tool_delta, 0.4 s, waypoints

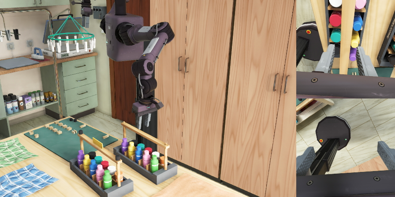R -436 262 2197, -9 99 -10, -39 6 92, 110. L -27 612 1316, -11 99 13, -77 0 -64, 37. Base. Camera 827, 0 34 94, 100 0 0

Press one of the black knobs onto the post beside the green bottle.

R499501500500500500500 L439501476505508529496 B500500500
